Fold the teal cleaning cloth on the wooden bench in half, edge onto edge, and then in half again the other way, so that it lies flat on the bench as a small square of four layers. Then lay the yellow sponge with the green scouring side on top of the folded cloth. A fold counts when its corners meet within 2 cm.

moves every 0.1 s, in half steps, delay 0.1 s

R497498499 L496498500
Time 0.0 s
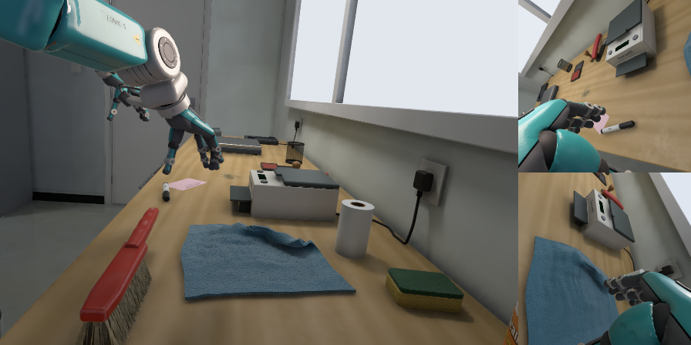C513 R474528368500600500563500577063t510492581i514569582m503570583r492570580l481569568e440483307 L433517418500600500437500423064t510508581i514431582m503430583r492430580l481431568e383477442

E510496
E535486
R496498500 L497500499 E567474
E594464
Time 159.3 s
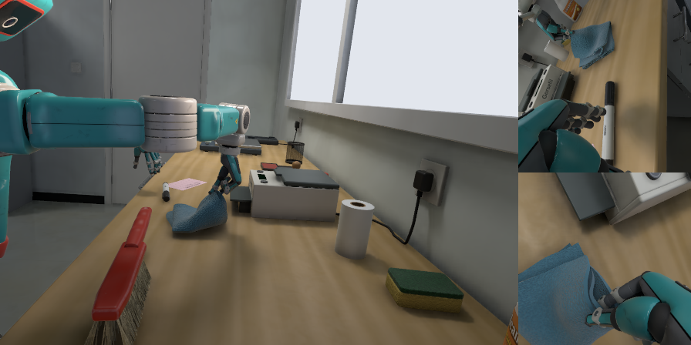C513 R479553417440579486577561518000t509526583i510539584m504530542r493528537l486527534e464512368 L422557474500600500417500556064t510508581i514432582m503430583r491430581l482433568e366522454

R510520492
R507522495
R505524497
R502524498
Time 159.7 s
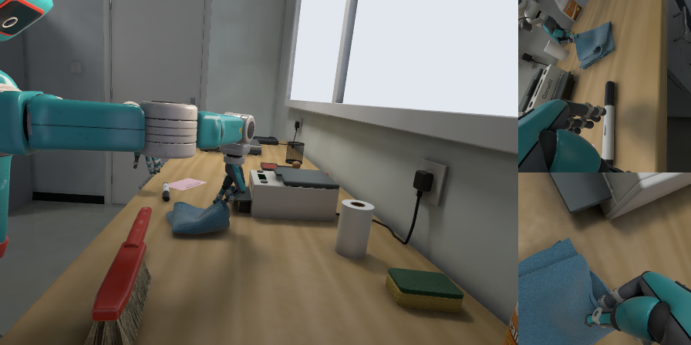C513 R482558416440579485577562518000t509526583i510539584m504530542r493528537l486527534e465515368 L422557474500600500417500556064t510508581i514432582m503430583r491430581l482433568e366522454

R500520498
R498516498
R496512497
R496508497
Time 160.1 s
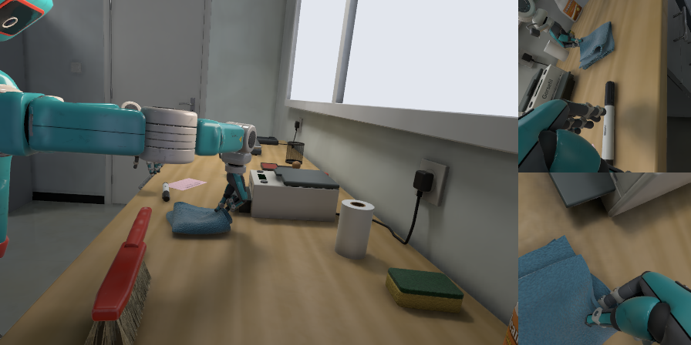C513 R483562416440579486577561518000t509526583i510539584m504530542r493528537l486527534e464517369 L422557474500600500417500556064t510508581i514432582m503430583r491430581l482433568e366522454

hold
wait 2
R496500497t503520492i504481492
R496502497t501506497i501493497m500500501r500500502l501499501
R498504498t501490499i500507499m500499504r500499506l500499503
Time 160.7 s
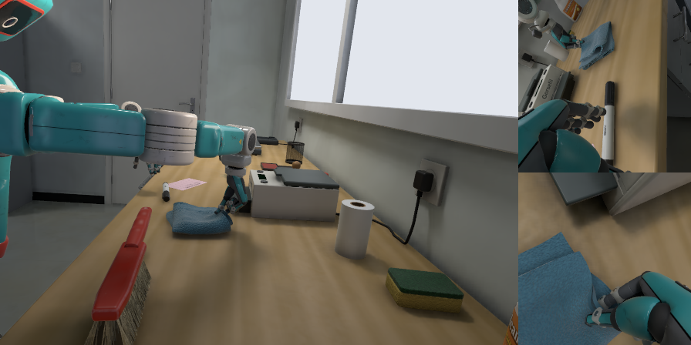C513 R483563416440579486577561518000t509526583i510539584m504530542r493528537l486527534e464518370 L422557474500600500417500556064t510508581i514432582m503430583r491430581l482433568e366522454

Rt501485499i500512499m500499505l500499505
R500502498t501484498i500513498r500500502
R500500498500502500500t500490499i500508499r500500501
R500498498t500497500i500503500m500500503r500500501
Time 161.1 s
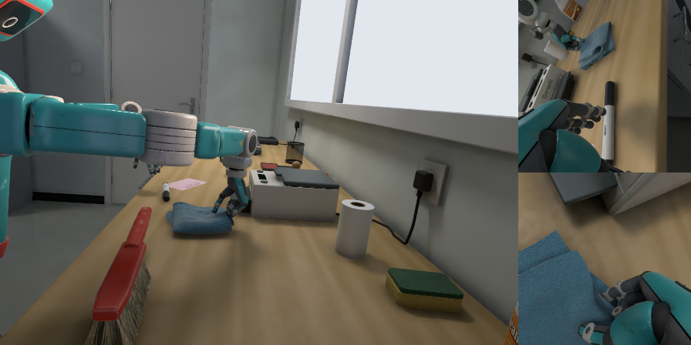C513 R483564416440579486577561518015t510514582i510548583m504529546r493527542l486526538e464518370 L422557474500600500417500556064t510508581i514432582m503430583r491430581l482433568e366522454

R500498498500504500500i500500501
R504496501500506498500
R506496501501510496500
R509496508501514494500
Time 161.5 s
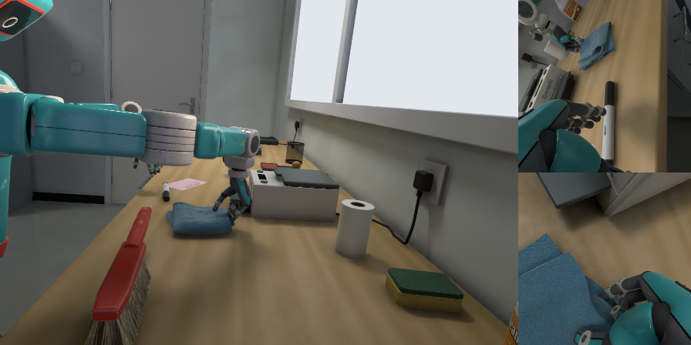C513 R485564417440579487577561516020t510511582i510551583m504529549r493527543l486526539e463518372 L422557474500600500417500556064t510508581i514432582m503430583r491430581l482433568e366522454

R508496514501516494500
R502496521501520494500
R497496526501522496500
R491500527501522496500
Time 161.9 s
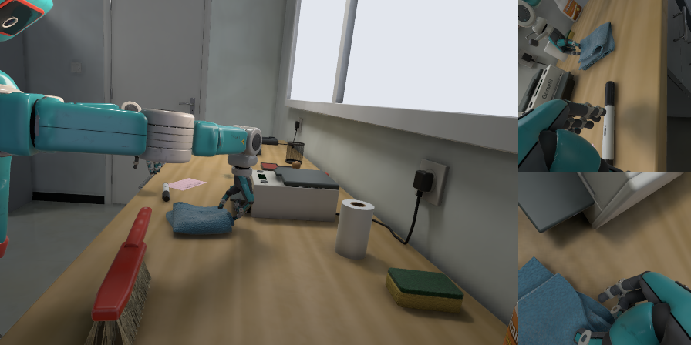C513 R487563420442581495581558506019t510511582i510551583m504529549r493527543l486526539e462518376 L422557474500600500417500556064t510508581i514432582m503430583r491430581l482433568e366522454

R485502526501520494500
R486504522501514496500
R487504514500510498500
R487504506500506500500
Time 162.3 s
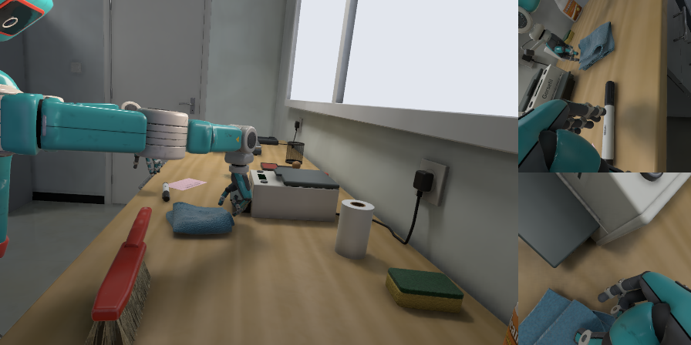C513 R486564427444583503583556495019t510511582i510551583m504529549r493527543l486526539e457519384 L422557474500600500417500556064t510508581i514432582m503430583r491430581l482433568e366522454

R488502500
hold
hold
hold
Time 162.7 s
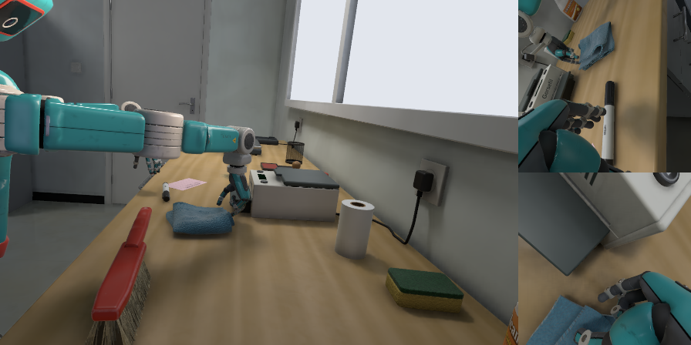C513 R485565429444583505583556493019t510511582i510551583m504529549r493527543l486526539e455519386 L422557474500600500417500556064t510508581i514432582m503430583r491430581l482433568e366522454

hold
R487500493
R483502495
R481502492
R481500492
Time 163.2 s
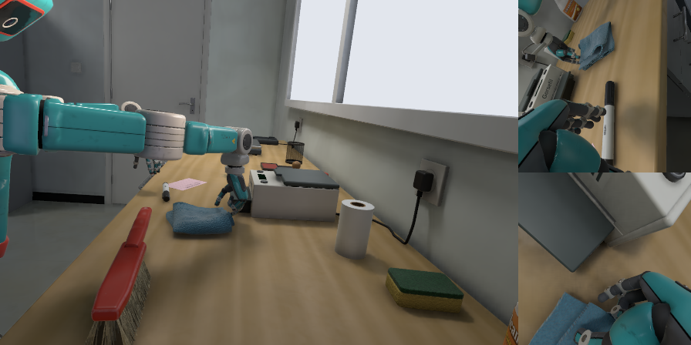C513 R484565429444583505583556493019t510511582i510551583m504529549r493527543l486526539e456519385 L422557474500600500417500556064t510508581i514432582m503430583r491430581l482433568e366522454

hold
hold
R493494495
R493492495
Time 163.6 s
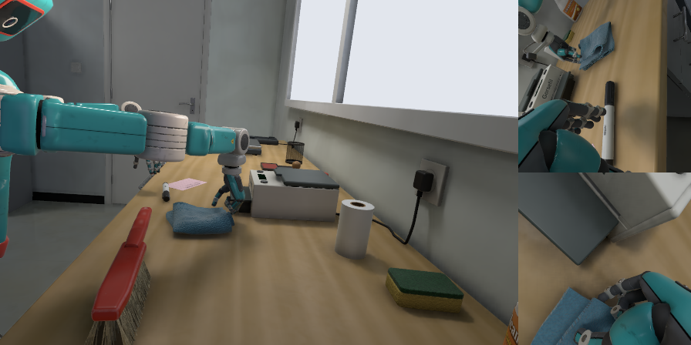C513 R482565429444583505583556493019t510511582i510551583m504529549r493527543l486526539e458519382 L422557474500600500417500556064t510508581i514432582m503430583r491430581l482433568e366522454

R493490495
R493488495
R491490494
R489492492e502492502
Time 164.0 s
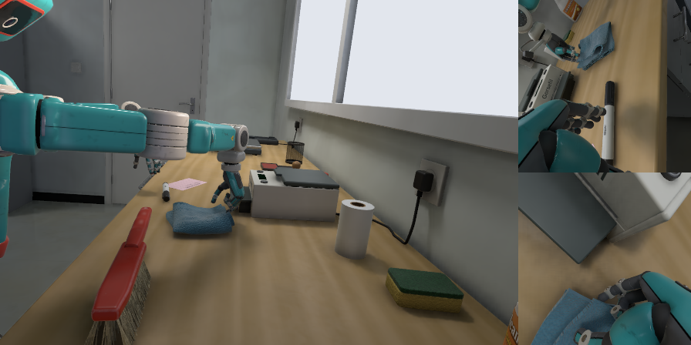C513 R482563429444583505583556493019t510511582i510551583m504529549r493527543l486526539e459518381 L422557474500600500417500556064t510508581i514432582m503430583r491430581l482433568e366522454

R487492492e502490498
R487492493
R487496495
R489498496
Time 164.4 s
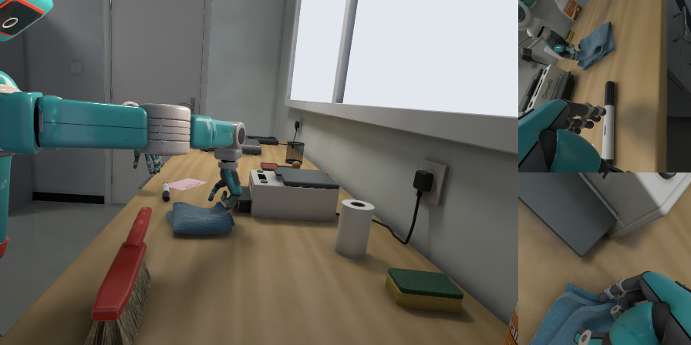C513 R480562429444583505583556493019t510511582i510551583m504529549r493527543l486526539e460516379 L422557474500600500417500556064t510508581i514432582m503430583r491430581l482433568e366522454

hold
hold
R495498495
hold
hold
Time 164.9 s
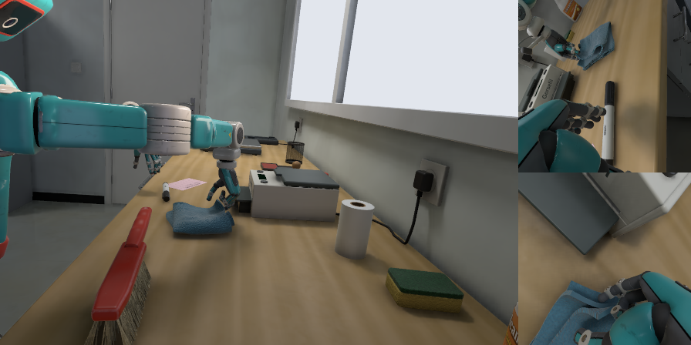C513 R479562429444583505583556493019t510511582i510551583m504529549r493527543l486526539e460516379 L422557474500600500417500556064t510508581i514432582m503430583r491430581l482433568e366522454

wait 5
R495494495
R495492495
R493490495
R493490495
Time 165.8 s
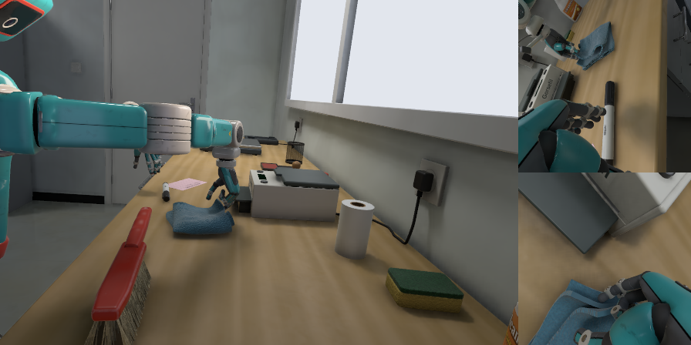C513 R479562428444583505583556493019t510511582i510551583m504529549r493527543l486526539e460516378 L422557474500600500417500556064t510508581i514432582m503430583r491430581l482433568e366522454

R493490495
R491492494
R491494494
R493496495
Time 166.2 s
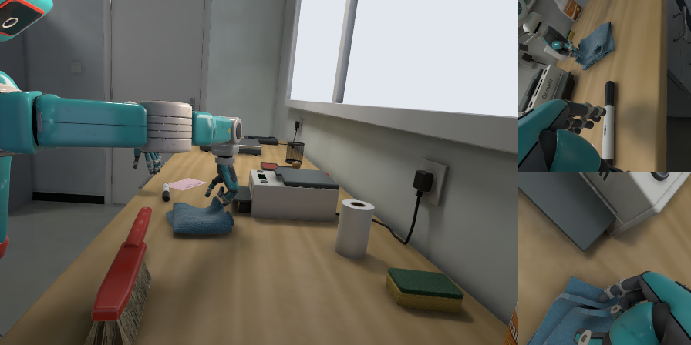C513 R478560428444583505583556493019t510511582i510551583m504529549r493527543l486526539e461515377 L422557474500600500417500556064t510508581i514432582m503430583r491430581l482433568e366522454

R494498497
R494500497
R494502497
R495504495
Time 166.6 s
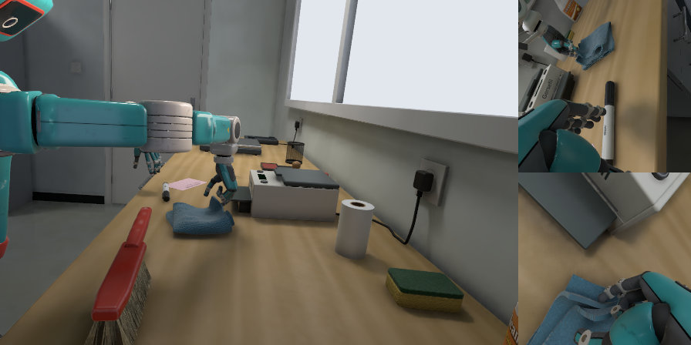C513 R477560428444583505583556493019t510511582i510551583m504529549r493527543l486526539e461515377 L422557474500600500417500556064t510508581i514432582m503430583r491430581l482433568e366522454

R495504495
R495504495
hold
hold
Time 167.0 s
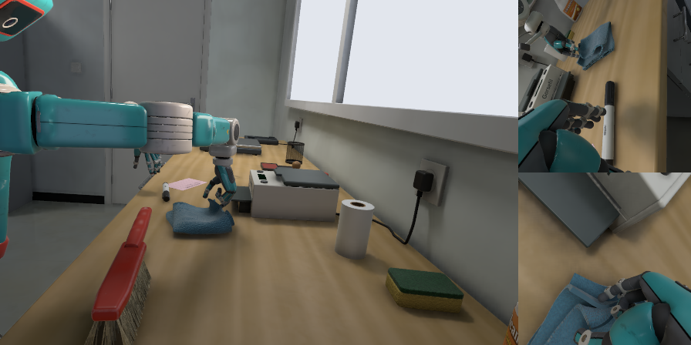C513 R477561428444583505583556493019t510511582i510551583m504529549r493527543l486526539e461515377 L422557474500600500417500556064t510508581i514432582m503430583r491430581l482433568e366522454

hold
R498496498
R498492498
R498490498
R500488498
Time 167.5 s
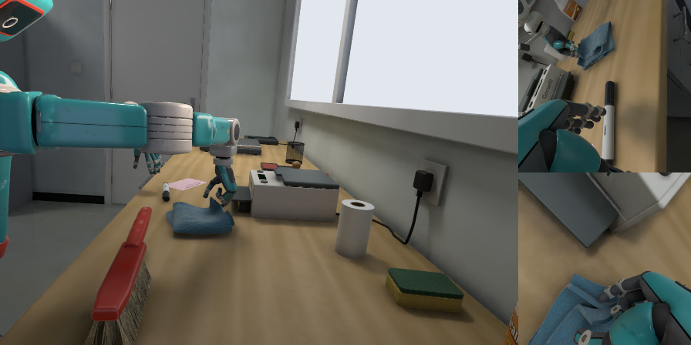C513 R477560428444583505583556493019t510511582i510551583m504529549r493527543l486526539e461515377 L422557474500600500417500556064t510508581i514432582m503430583r491430581l482433568e366522454

R498490498
R496492499
hold
hold
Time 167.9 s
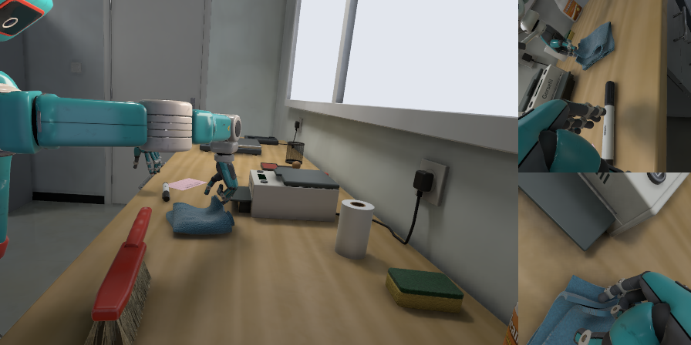C513 R478559428444583505583556493019t510511582i510551583m504529549r493527543l486526539e461514378 L422557474500600500417500556064t510508581i514432582m503430583r491430581l482433568e366522454

hold
R495498495500500492500t500495500i500505500
R491496496499500484500
R486494497497500481500
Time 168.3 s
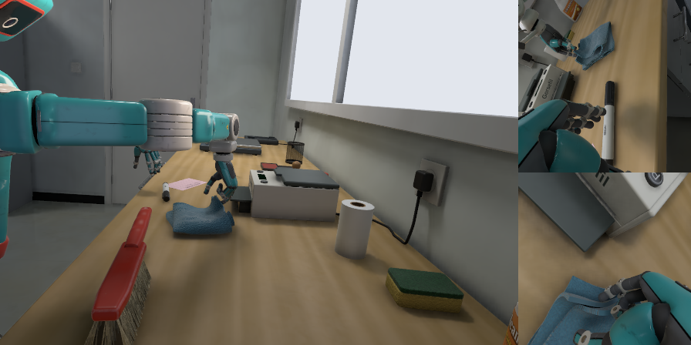C513 R478558429448585505585552493022t510509582i510553583m504529549r493527543l486526539e461514377 L422557474500600500417500556064t510508581i514432582m503430583r491430581l482433568e366522454

R486494497498500479500
R489494496498500479500
R493494497500500480500
R494494499499500482500
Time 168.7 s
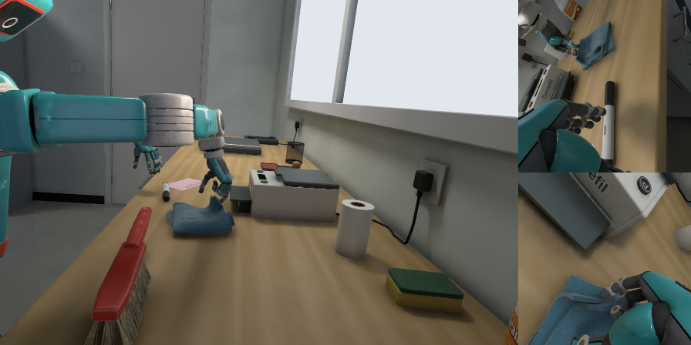C513 R476558428461592503592539492026t510506582i510556583m504529549r493527543l486526539e462512376 L422557474500600500417500556064t510508581i514432582m503430583r491430581l482433568e366522454

R494492499499500486500
R494494497500500490500
R496494497499500494500
hold
